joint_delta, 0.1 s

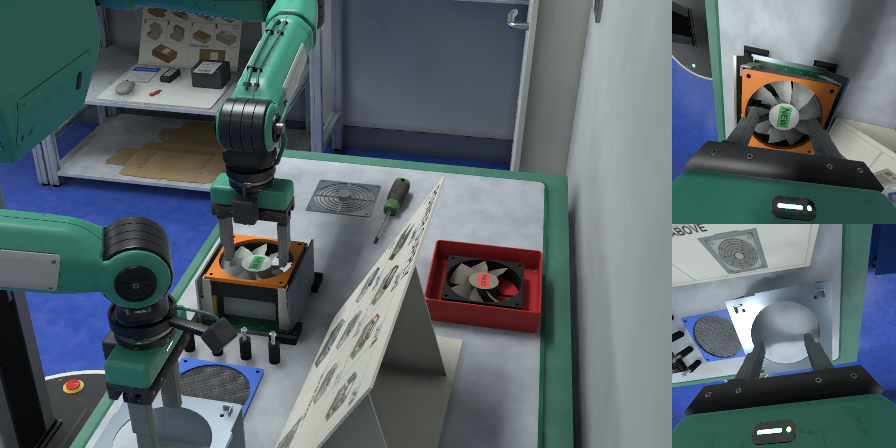R joints 111 77 -125 104 -90 74 26, 510 -502 120, 1 0 -100, 0 -100 0, 58. L joints 87 1 -100 88 87 -80 -1, 505 -131 100, 0 0 -100, 100 1 0, 73. Torso joints 679. Base. Camera 860 -1146 795, -19 84 -52, 98 22 0

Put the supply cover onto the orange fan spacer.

R496500499499499496500500 L500500500501499501501504 B500500500
